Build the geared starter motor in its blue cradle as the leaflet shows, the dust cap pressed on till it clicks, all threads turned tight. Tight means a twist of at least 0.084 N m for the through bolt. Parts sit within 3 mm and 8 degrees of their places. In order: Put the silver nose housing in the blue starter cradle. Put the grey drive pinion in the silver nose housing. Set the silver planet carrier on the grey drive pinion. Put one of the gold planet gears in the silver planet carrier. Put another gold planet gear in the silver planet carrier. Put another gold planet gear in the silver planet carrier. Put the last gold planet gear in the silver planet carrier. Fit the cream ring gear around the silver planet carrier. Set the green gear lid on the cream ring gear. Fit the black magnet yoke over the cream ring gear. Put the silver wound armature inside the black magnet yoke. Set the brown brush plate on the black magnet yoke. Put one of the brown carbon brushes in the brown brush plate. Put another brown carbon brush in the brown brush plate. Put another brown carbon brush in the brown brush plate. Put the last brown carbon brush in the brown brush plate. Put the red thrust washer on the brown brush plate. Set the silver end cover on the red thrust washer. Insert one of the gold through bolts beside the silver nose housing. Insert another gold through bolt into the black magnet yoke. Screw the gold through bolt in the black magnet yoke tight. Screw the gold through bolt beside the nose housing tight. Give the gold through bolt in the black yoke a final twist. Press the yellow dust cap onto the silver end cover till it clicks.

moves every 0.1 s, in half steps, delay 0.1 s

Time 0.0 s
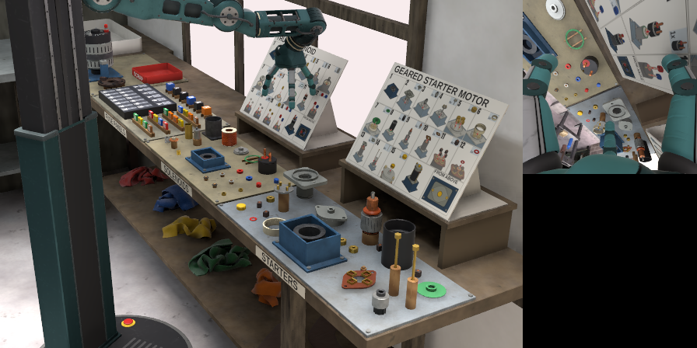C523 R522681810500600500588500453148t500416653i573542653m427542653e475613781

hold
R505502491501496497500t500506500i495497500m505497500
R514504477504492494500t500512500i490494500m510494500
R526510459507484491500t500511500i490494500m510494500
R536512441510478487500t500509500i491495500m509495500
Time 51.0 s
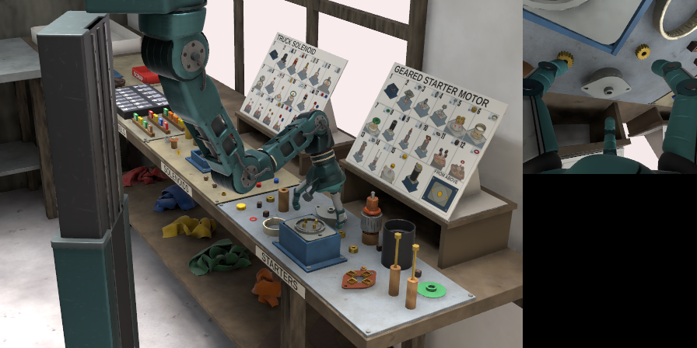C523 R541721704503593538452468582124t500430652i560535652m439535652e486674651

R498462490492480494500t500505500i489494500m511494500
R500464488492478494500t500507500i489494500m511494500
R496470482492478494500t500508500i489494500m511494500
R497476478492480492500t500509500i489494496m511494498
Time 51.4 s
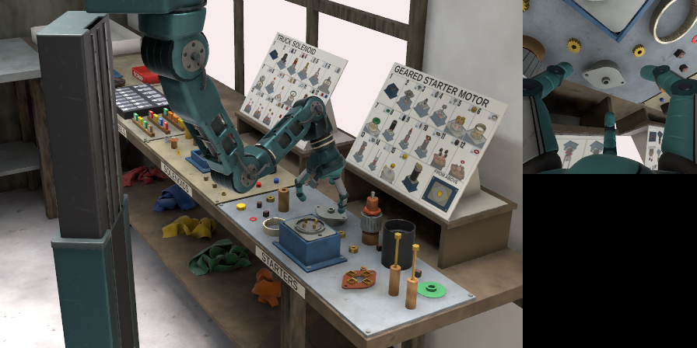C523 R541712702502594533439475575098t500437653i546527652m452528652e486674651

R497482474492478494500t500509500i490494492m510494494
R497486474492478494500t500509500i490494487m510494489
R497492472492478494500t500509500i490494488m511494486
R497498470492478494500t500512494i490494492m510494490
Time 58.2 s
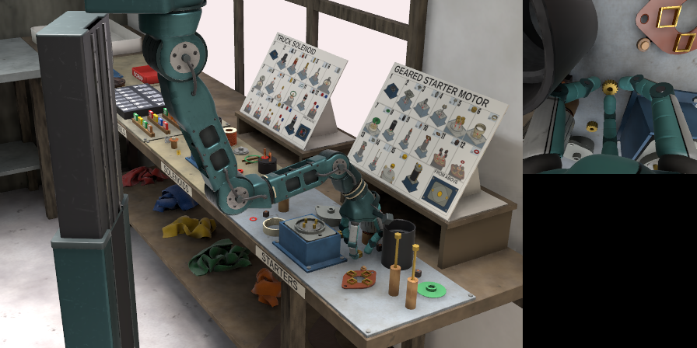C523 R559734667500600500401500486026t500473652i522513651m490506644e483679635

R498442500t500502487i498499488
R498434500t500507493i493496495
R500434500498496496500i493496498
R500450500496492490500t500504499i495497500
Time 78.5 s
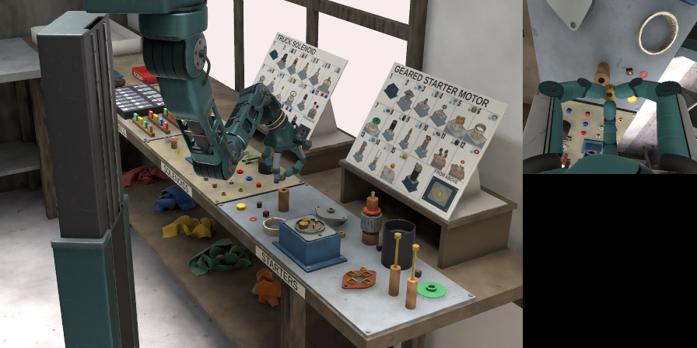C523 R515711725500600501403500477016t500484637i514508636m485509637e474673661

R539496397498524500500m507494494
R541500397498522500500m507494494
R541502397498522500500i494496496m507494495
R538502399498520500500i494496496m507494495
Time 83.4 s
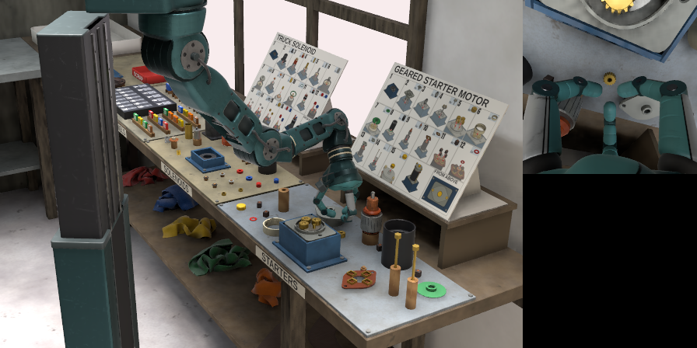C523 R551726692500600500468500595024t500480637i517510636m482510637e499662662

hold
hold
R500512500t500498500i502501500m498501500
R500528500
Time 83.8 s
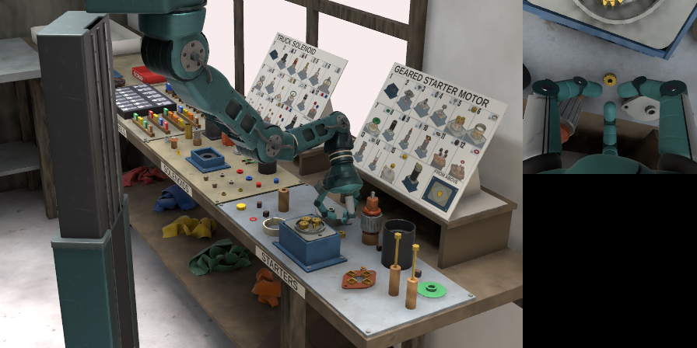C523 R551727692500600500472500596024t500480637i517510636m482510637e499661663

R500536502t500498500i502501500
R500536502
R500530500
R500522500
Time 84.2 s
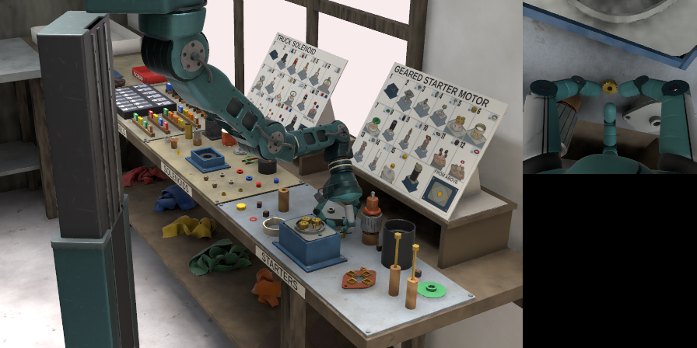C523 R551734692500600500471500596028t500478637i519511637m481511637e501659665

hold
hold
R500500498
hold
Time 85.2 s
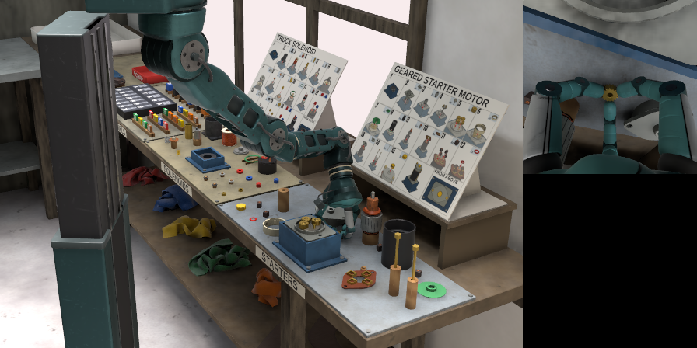C523 R551737692500600500471500596020t500483637i516509637m484509637e502658665

Rt500504500m505497500
Rt500499499i499500499m501499499
Rt500501498i497498497m504498497
Rt500503497i495497496m505497495
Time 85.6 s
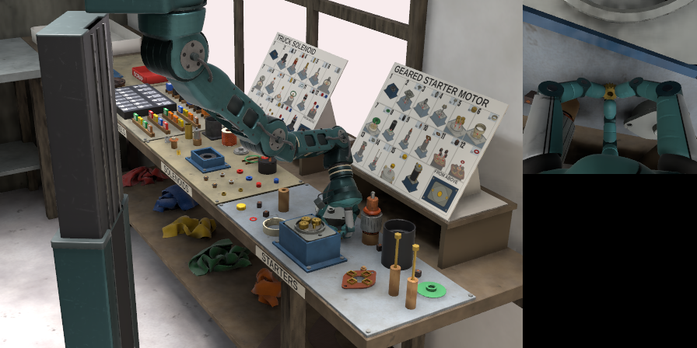C523 R551737692500600500471500596016t500483637i515508637m486508637e502658665

hold
Rt500504497i494496496m506497496
hold
Rt500505497i493496495m507496495
hold
R500490500
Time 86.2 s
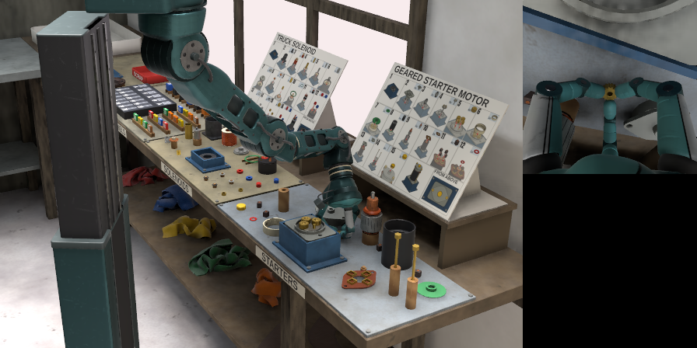C523 R551737692500600500471500596016t500483636i514508637m486508637e502658665

R500470500
R500450500502490500500
R498434498502476502500
R494434492500468502500
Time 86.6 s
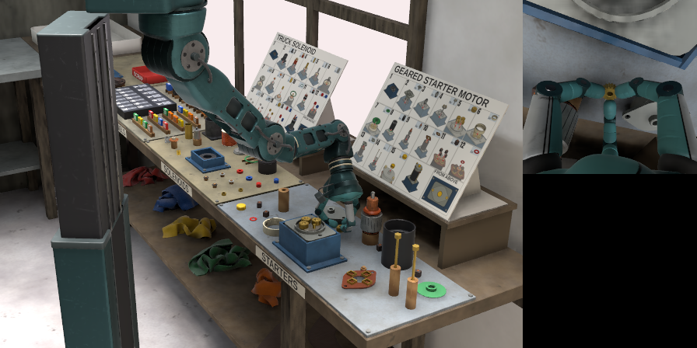C523 R551731692500600500469500595016t500483636i514508636m486508637e499661663

R492446490498466500500
R492460490498464500500
R492468492500462500500
R492474490500462500500
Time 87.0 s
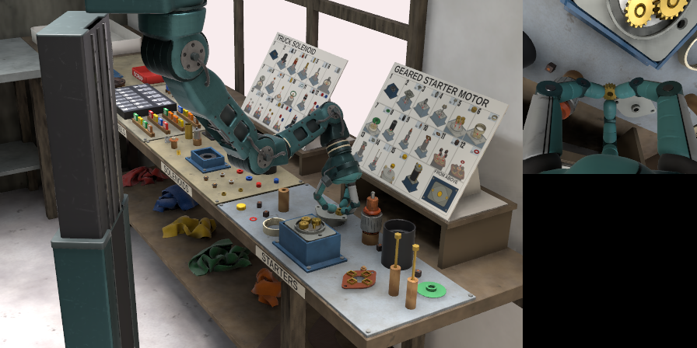C523 R550719691500600500446500584016t500483636i514508636m486508637e494667659

R492478490500464500500
R490480488500464500500
R490482488500464500500
R490486488500464500500
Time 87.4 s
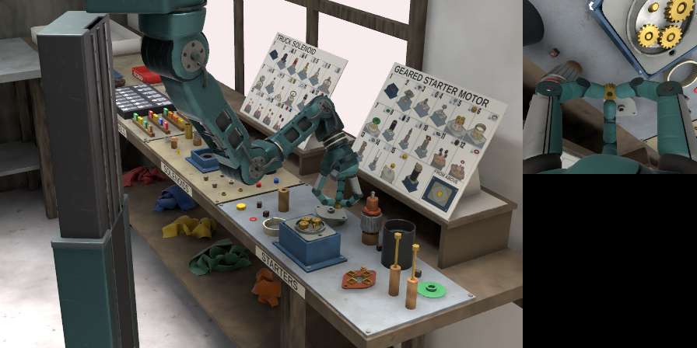C523 R548714688500600500424500565016t500483636i514508636m486508637e489671654

R490488488500464500500
R488490486500464500500
R486490484500464500500i493495495
R483490478500462500500
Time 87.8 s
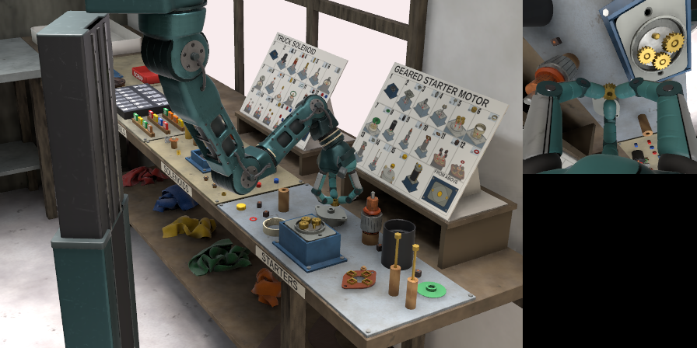C523 R546711685500600500409500542016t500483636i514508636m486508637e485675649

R479492469500462500500
R467498455500470500500i493495495
R450504437502484500500i493494495
R450512435502492500500i493494495
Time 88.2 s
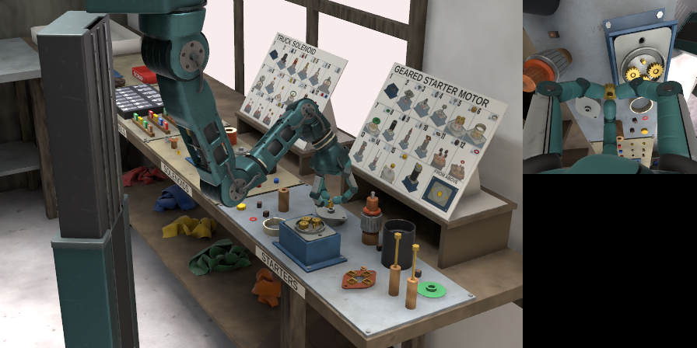C523 R541709679500600500401500516016t500483636i514508636m486508637e479679641

R463520451500496500500i493494495
R481518476i493494495
R492510492i493494494
Ri493494494
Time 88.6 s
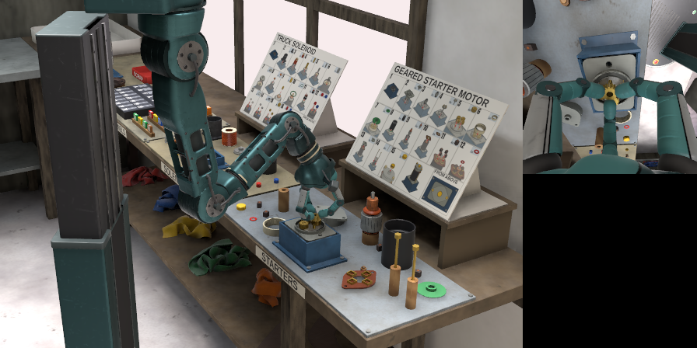C523 R532712668500600501401500512016t500483636i514508637m486508637e469682631

Ri493494494m506495495
Ri493494495m506495495
R500504500i494494495m506495495
R502510502i494494495m506495495
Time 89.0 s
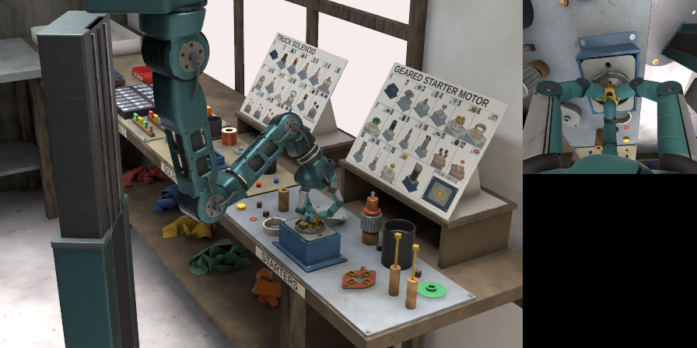C523 R532713668500600500401500512016t500483636i514508636m486508637e468682631

R502514504i494494495m506495495
R500514502i494494495m506495495
R500514500i494494495m506495495
R500514498i494494495m506495495
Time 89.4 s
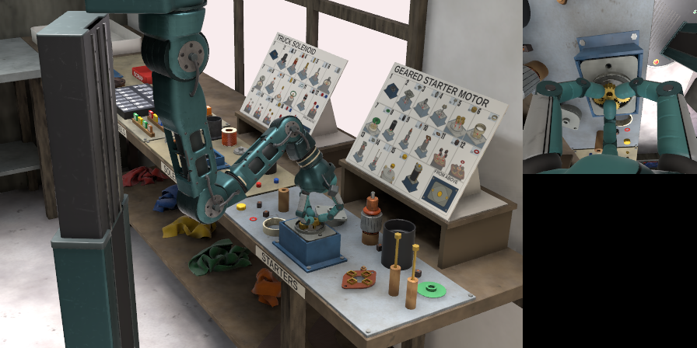C523 R532716668500600500401500512016t500483636i514508636m486508637e468683631

R500510500502498500500i494494495m506495495
R500504500i494494495m506495495
R500500500500500500500i494494495m506495495
Ri494494495m506495495
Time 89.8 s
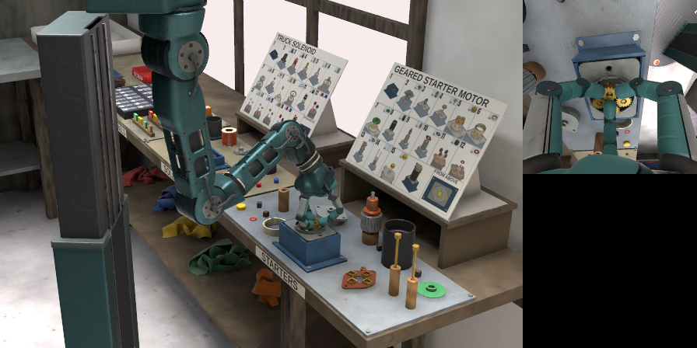C523 R532718668500600501401500511016t500483636i514508636m486508637e467683630

Ri494494495m506495495
Rt500503499i497497498m503497498
Rt500501500i499500500m501500500
R500498500t500499500i501500500m499501500
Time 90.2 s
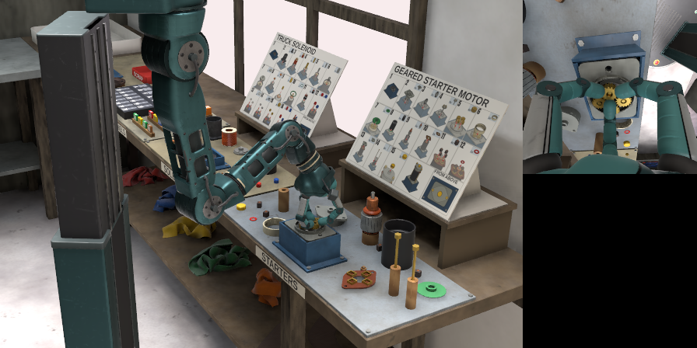C523 R532718668500600501401500512016t500483637i514508636m486508637e467683630

Rt500498500i502501500m498501500
R500488500t500497500i503502500m497502500
R500474500t500492500i507504500m493504500
R494460510t500488500i511506500m489506500
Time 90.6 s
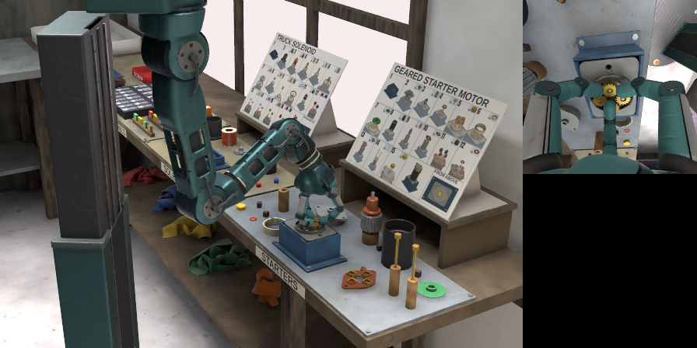C523 R532716668500600501401500512021t500481637i516510636m484509637e468683630

R481452528t500486503i514508505m486508504
R465466549500498500500t500486509i516509513m484509512
R450498571t500483515i516509515m487507513
R444522583498496502500t500485511i512507510m487507510
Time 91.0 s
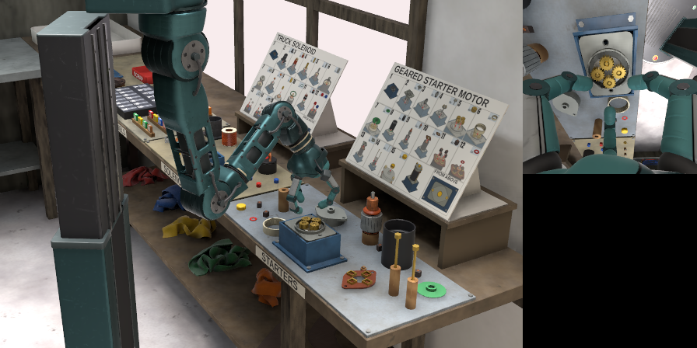C523 R527708676501600501401500511059t500463643i534519646m467519645e470682634

R442534585498496502500t500491506
R446542579500496500500
R448546573
R459544557
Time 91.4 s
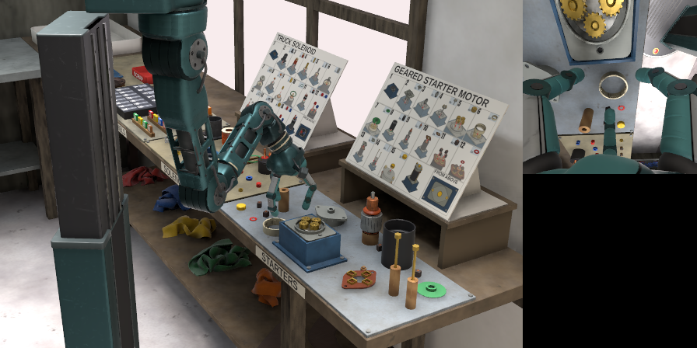C523 R514716694500600499400500508081t500451653i542524652m458524652e468681640

R475540537502498502500
R488528518
R496512506
hold
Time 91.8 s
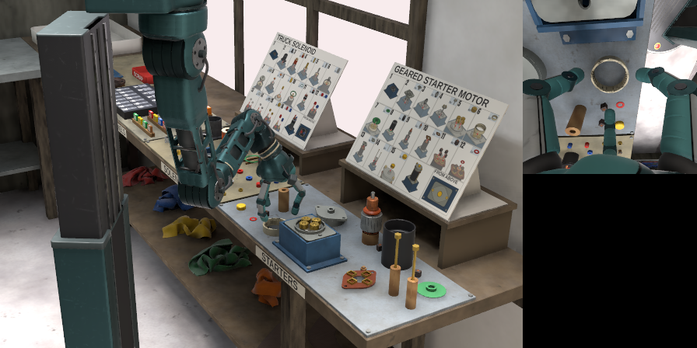C523 R509724701500600500400500507081t500451653i542524652m458524652e467680643

hold
hold
R502512498
R502526496
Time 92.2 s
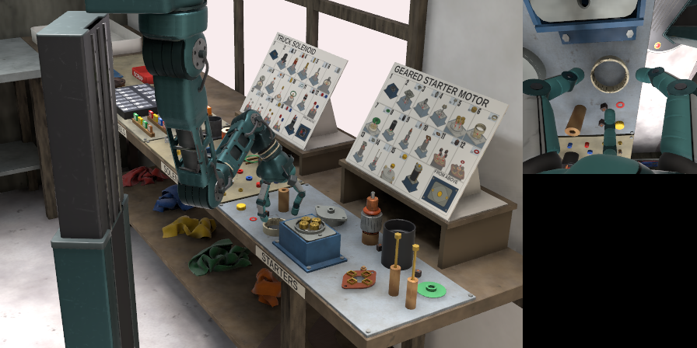C523 R509724701500600500400500507081t500451653i542524652m458524652e467680643

R502536496
R500538496500500498500
R500532498
R500522500
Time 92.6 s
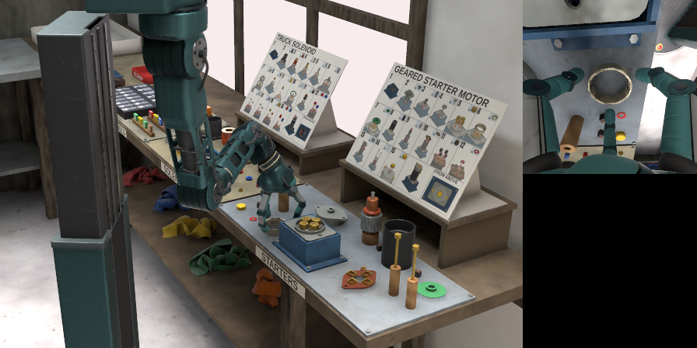C523 R510732701500600500400500507081t500451653i542524652m458524652e466681642

hold
R500502500
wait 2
Rt500505499i496498499m504498500
hold
Rt500505498i496498499m504498499
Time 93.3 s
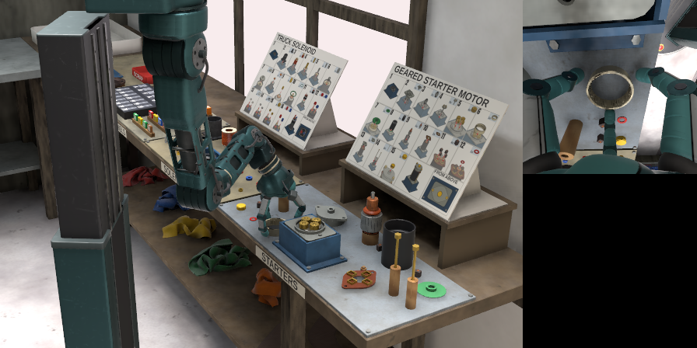C523 R510734701500600500400500507080t500452652i542524652m458524652e466681641

Rt500506494i494497494m504498497
Rt500505493i494497493m505497493
Rt500505493i495497493m505497493
Rt500503499i499499501m502499501
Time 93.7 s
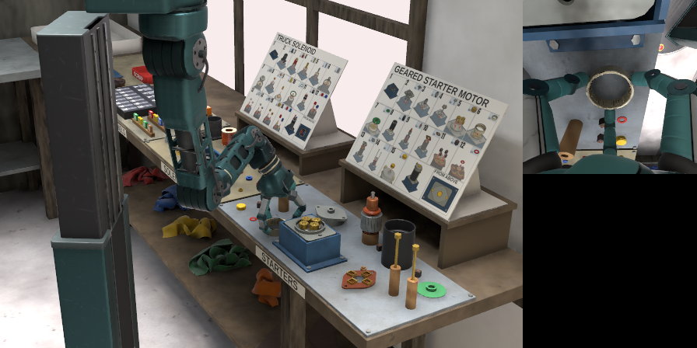C523 R510734701500600500400500507065t500460647i535520647m464521649e466681641

Rt500506500i494497501m506496502
Rt500509499i489494499m512493500
Rt500510498i487492497m514492497
hold
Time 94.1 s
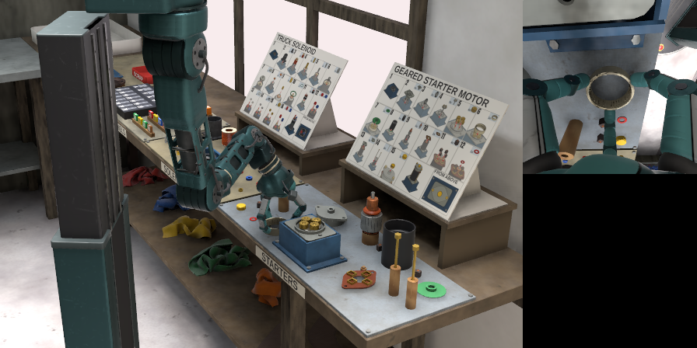C523 R510734701500600500400500507063t500461646i534520647m465520649e466681641

hold
R500480500
R500456500
R504430496
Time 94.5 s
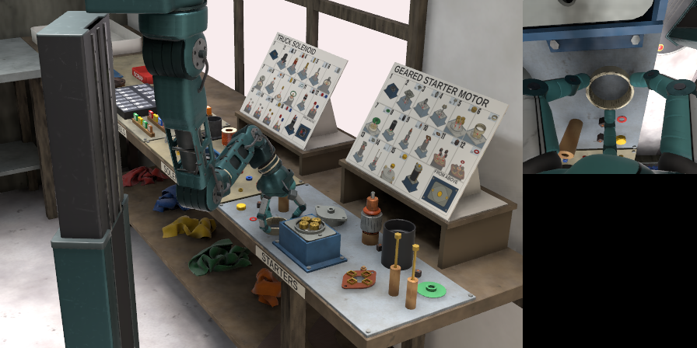C523 R510732701500600500400500507062t500462646i534519647m465520649e466681641

R508412486500502500500
R521408470
R533416453498504500500
R548442433
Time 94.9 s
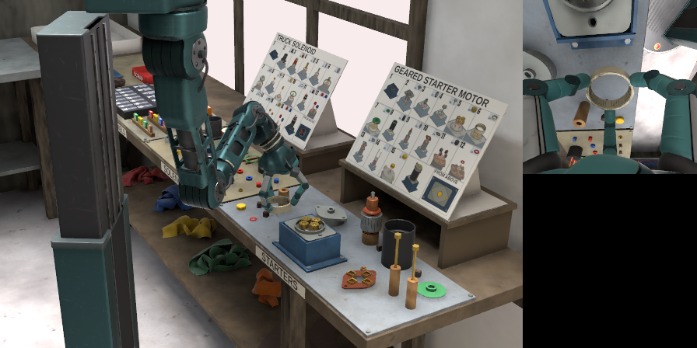C523 R512714697501600501400501508062t500462646i534519647m465520649e468681643

R556470421
R560492415500504500500
R556504419
R541516441
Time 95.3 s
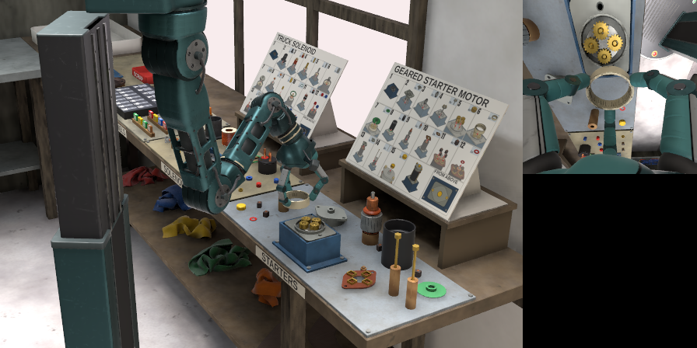C523 R523706681500600500401500511062t500462646i534519647m465520649e470681638

R525520465
R512514484
hold
hold
